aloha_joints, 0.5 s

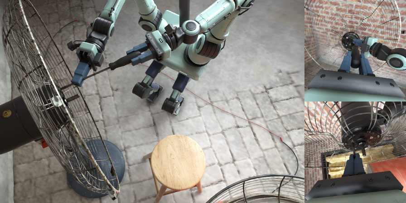R joints 79 -14 94 82 -18 0 -80, 544 -86 1065, 97 23 -2, -2 1 -100, 5. L joints 15 -27 38 107 86 14 86, 377 20 1069, 85 -53 -3, -53 -85 -2, 26. Torso joints 18. Camera 762 321 1775, -36 -21 -91, -51 86 1
[0.269, -0.473, 0.671, 1.875, 1.503, 0.236, 1.495, 0.28, 1.378, -0.241, 1.642, 1.427, -0.310, -0.003, -1.404, 0.06, 0.018]

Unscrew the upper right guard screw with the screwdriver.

[0.346, -0.498, 0.703, 1.868, 1.528, 0.291, 2.773, 0.00, 1.393, -0.244, 1.653, 1.426, -0.308, -0.009, -1.401, 0.00, 0.018]
